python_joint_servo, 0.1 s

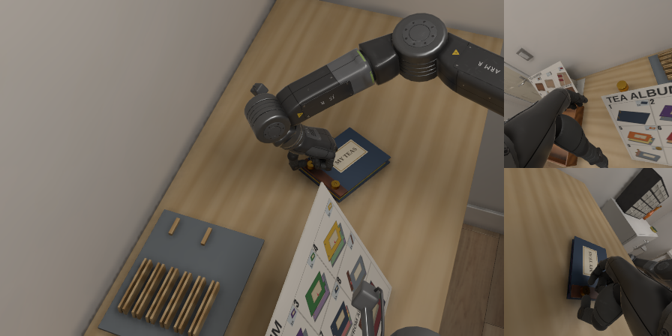R joints 96 53 -110 68 -81 109 2, 437 -461 32, 1 0 -100, -98 -20 -1, 11, tips 17 29 106, 18 65 108, 7 44 74, -10 40 66, -22 40 58. L joints 90 27 -45 86 50 -106 39, 588 171 318, 0 0 -100, -100 0 0, 96, tips 15 12 123, 21 -106 124, 4 -106 125, -13 -107 122, -28 -104 102. Torso joints 244. Base. Camera 649 405 1116, -6 -63 -78, -99 13 -2
right.servo_j([1.673, 0.926, -1.917, 1.183, -1.406, 1.903, 0.037])
right.gripper.move(0.011)
right.move_thumb(0.017, 0.029, 0.106)
right.move_index(0.018, 0.065, 0.108)
right.move_middle(0.007, 0.044, 0.074)
right.move_ring(-0.010, 0.040, 0.066)
right.move_little(-0.022, 0.040, 0.058)
left.servo_j([1.579, 0.466, -0.780, 1.501, 0.881, -1.858, 0.672])
left.gripper.move(0.096)
left.move_thumb(0.015, 0.012, 0.123)
left.move_index(0.021, -0.106, 0.124)
left.move_middle(0.004, -0.106, 0.125)
left.move_ring(-0.013, -0.107, 0.122)
left.move_little(-0.028, -0.104, 0.102)
torso.move(0.244)
base.move(0.000, 0.000, 0.000)

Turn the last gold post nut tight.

right.servo_j([1.747, 0.968, -2.004, 1.423, -1.633, 1.848, -0.271])
right.move_middle(0.007, 0.043, 0.073)
left.servo_j([1.581, 0.465, -0.779, 1.501, 0.882, -1.860, 0.672])
